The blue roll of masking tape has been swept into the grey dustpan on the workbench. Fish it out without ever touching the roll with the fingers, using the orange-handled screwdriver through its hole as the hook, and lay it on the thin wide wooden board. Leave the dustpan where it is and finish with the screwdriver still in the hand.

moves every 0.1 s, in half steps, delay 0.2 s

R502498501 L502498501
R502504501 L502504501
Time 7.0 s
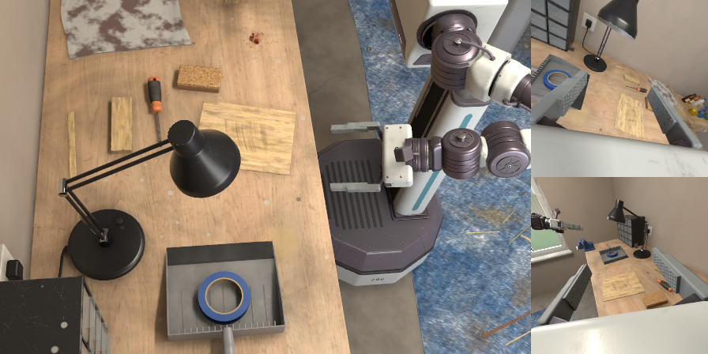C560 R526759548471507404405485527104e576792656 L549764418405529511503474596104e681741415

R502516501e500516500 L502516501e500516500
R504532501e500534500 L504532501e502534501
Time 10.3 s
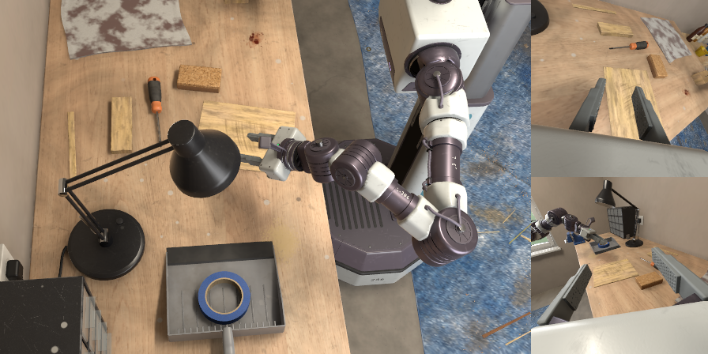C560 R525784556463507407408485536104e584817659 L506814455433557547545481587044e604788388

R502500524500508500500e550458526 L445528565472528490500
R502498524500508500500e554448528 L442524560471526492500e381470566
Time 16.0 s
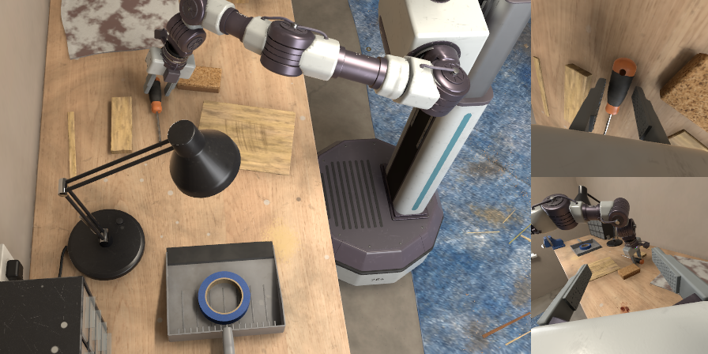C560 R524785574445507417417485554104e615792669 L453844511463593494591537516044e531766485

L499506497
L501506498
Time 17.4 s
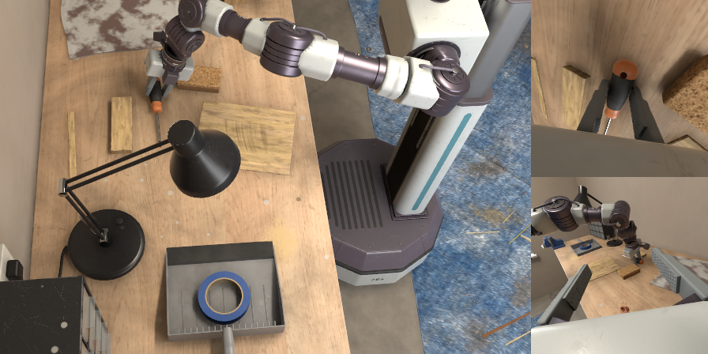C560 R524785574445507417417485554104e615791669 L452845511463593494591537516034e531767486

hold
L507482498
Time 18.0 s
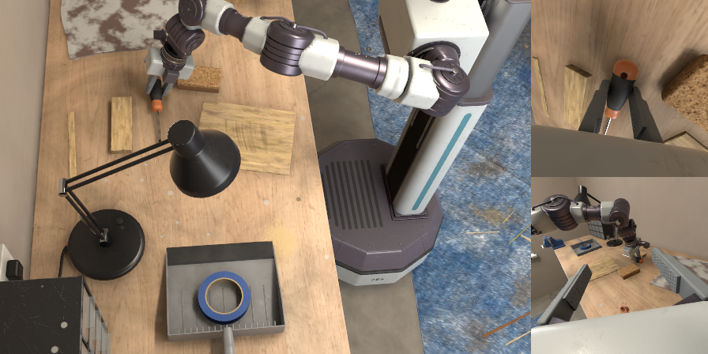C560 R524785574445507417417486554104e615792669 L453841510463593494591537516033e531763484

L518478445500530489500
L517488436498534489500
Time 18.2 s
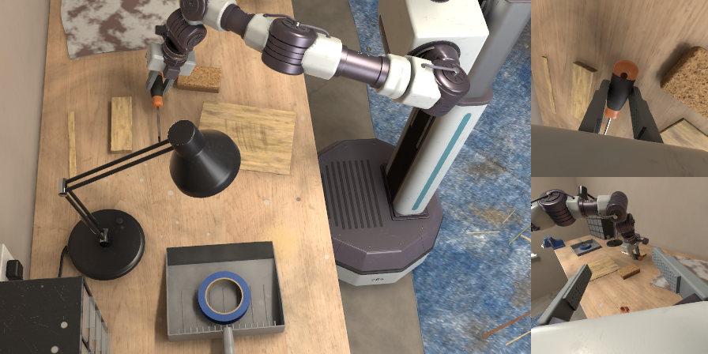C560 R524785574445507417417485554104e615792669 L454837509464593495592537512033e532761482

L517492436498536489500
L519494437498536489500
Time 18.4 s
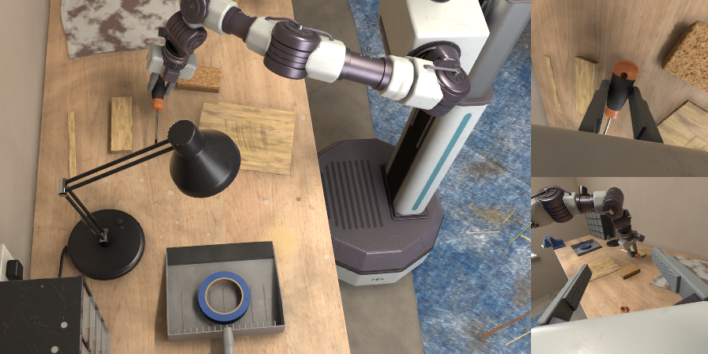C560 R524784574445507417417485554104e615792669 L455835504466594498594534503033e532758476

L519498435498536489500
L520506433498536489500
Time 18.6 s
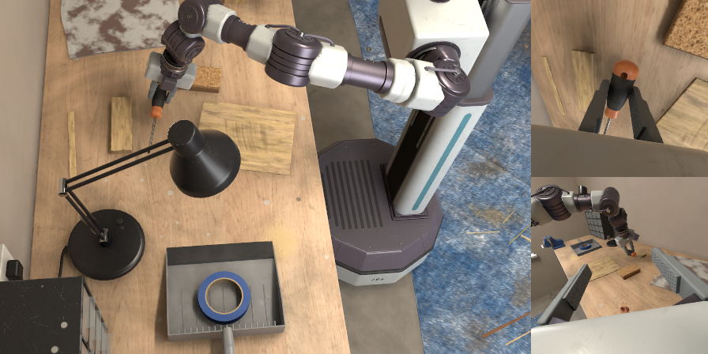C560 R524785574445507417417485554104e615792669 L457834497470595501595530491033e533757470

L519512435497534490500
L518514438497532490500
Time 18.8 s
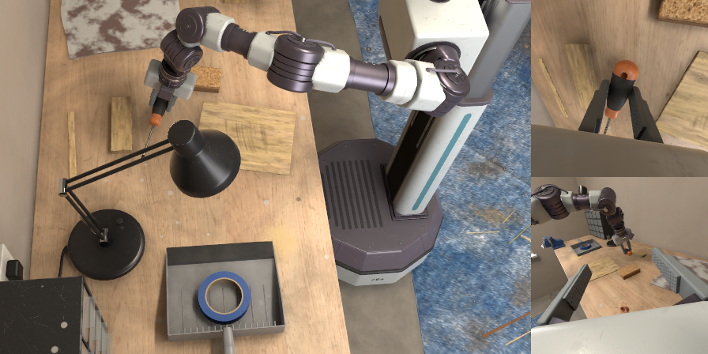C560 R524785574445507417417485554104e616792669 L458834491474596504594526479033e534756466

L515516446497530490500
L513526458498522493500
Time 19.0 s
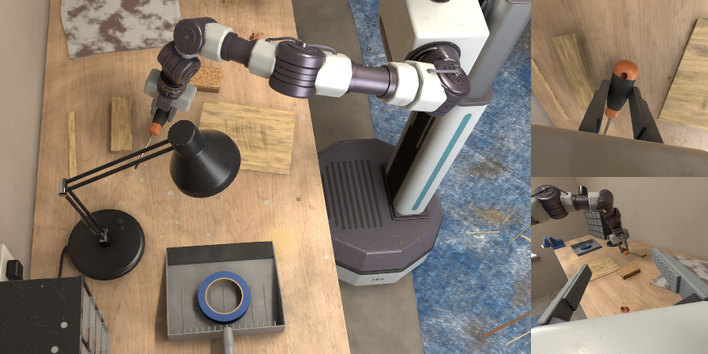C560 R524785574445507417417485554104e616792669 L460835485478597506592523468033e534756462

L509538474499514496500
L507540486
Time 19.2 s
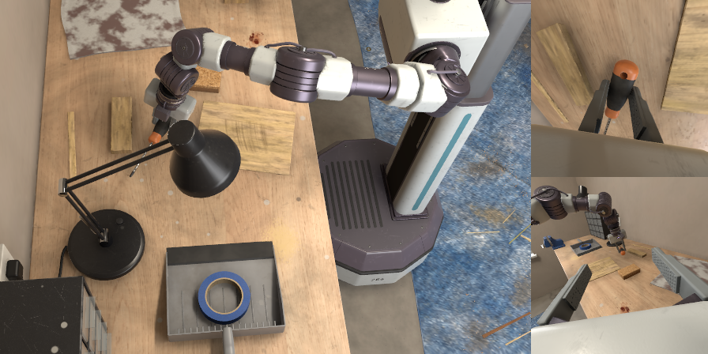C560 R524785574445507417417485554104e616792669 L461837479482598507589519458033e534756460

L505532493
L503518497
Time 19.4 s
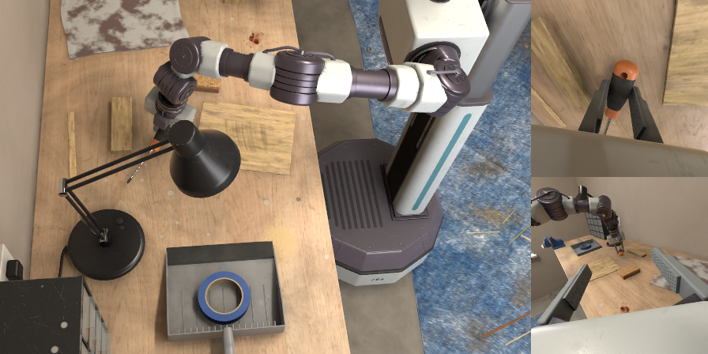C560 R524785574445507417417485554104e616792669 L462841477484598508586518453033e534758459

L503506499499500502500
hold
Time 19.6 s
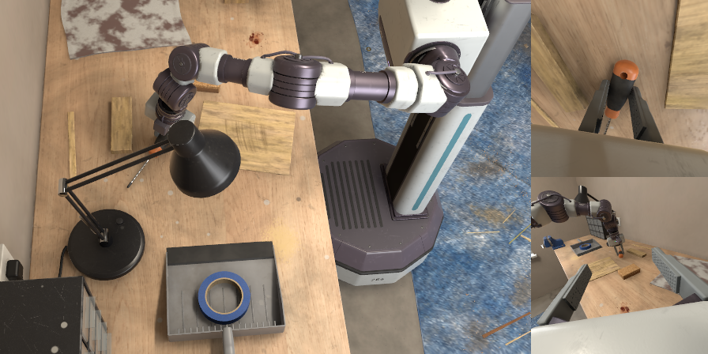C560 R524785574445507417417485554104e616792669 L462844476485599508586517452033e534760458

hold
L503498499500500500515
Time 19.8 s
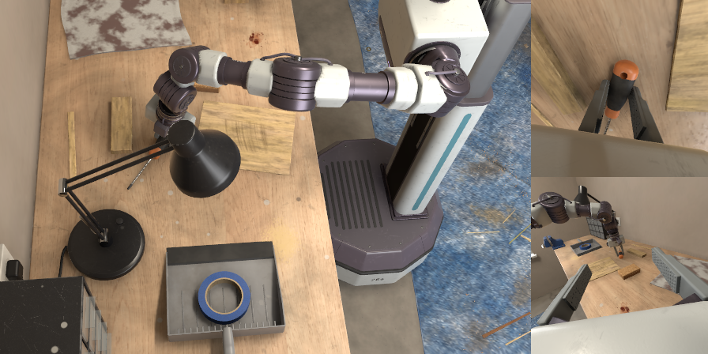C560 R524785574445507417417485554104e616792669 L462846476484598508586518452033e534760458

hold
hold
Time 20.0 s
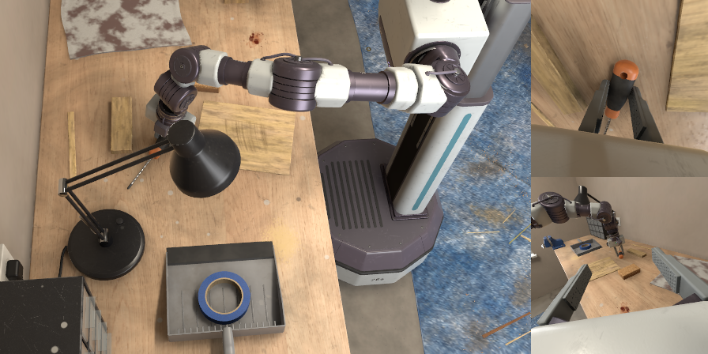C560 R524785574445507417417485554104e616792669 L462845476484598508586518452033e534760458

hold
hold
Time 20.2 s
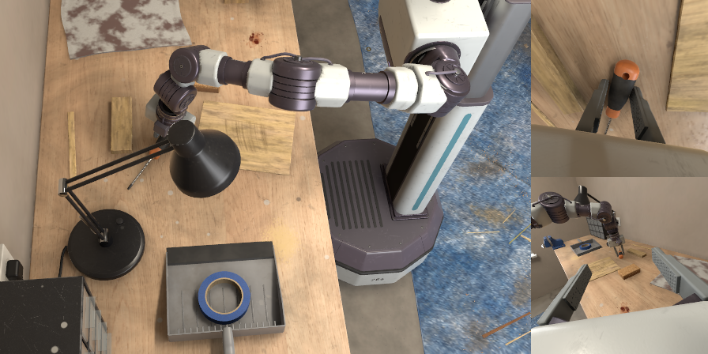C560 R524785574445507417417485554104e616792669 L462845476484598508586518452040e534760458

hold
L505496498
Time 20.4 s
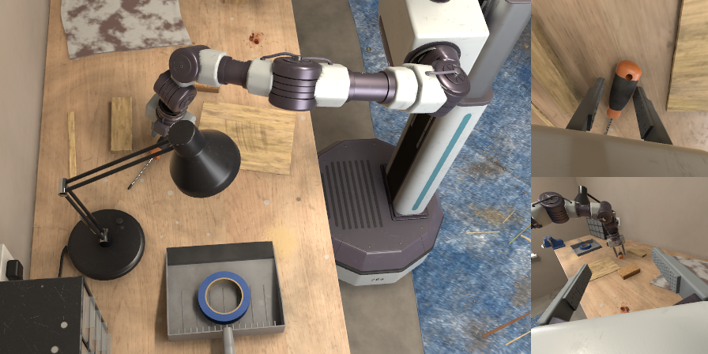C560 R524785574445507417417485554104e616792669 L462845476484598507586517452048e534760458

L503496497492498504500
L501498496485498507500
L499502496475496510500
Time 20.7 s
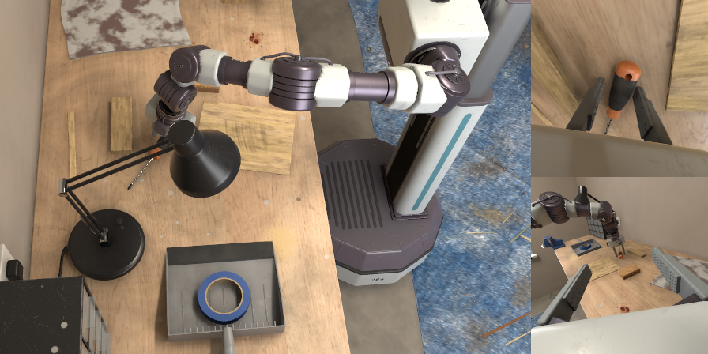C560 R524785574445507417417485554104e616792669 L462845476484598507586517452048e534760458

L500502494470494513500
L500502494467494514500
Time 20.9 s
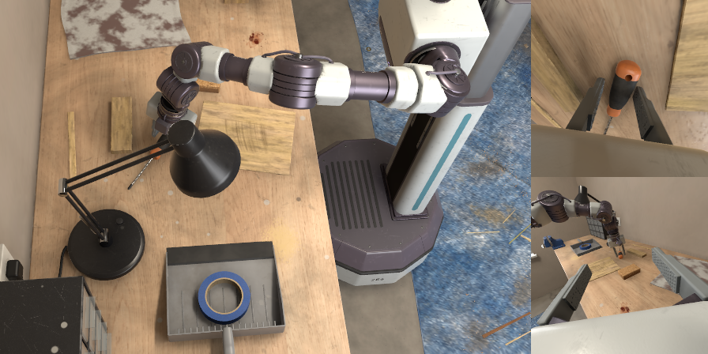C560 R524785574445507417417485554104e616792669 L462845476481598501586517452048e534759459

L498500493469496514500
L501500492474496512500
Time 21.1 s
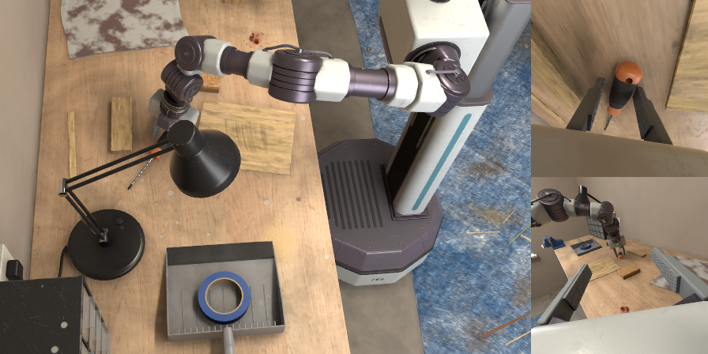C560 R524785574445507417417485554104e616792669 L461846475477597490586515452048e534758461

L500500494482496508500
L503500497490498505500
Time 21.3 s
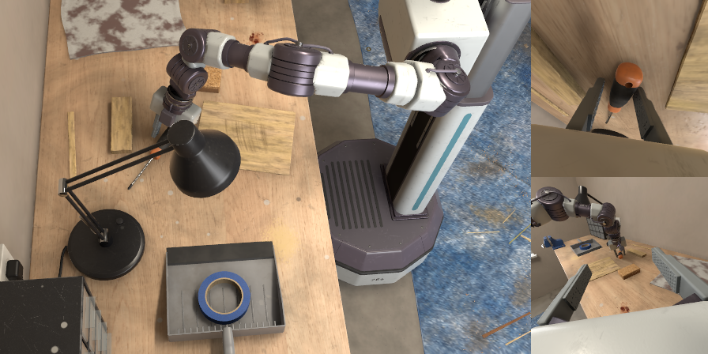C560 R524785574445507417417485554104e616792669 L461846475473594480586515452048e533758464

hold
hold
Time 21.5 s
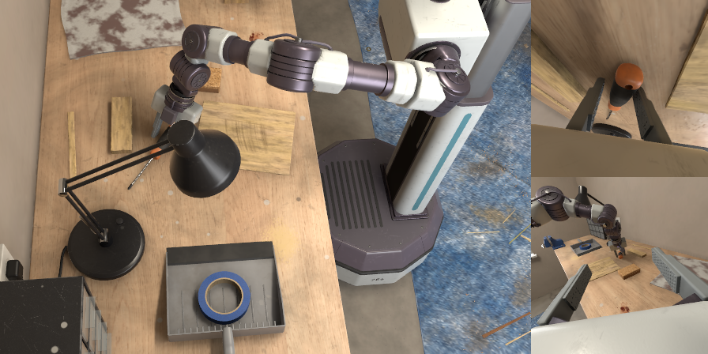C560 R524785574445507417417485554104e616792669 L461846474471592474587514452048e533758467

hold
L503500499500500500460
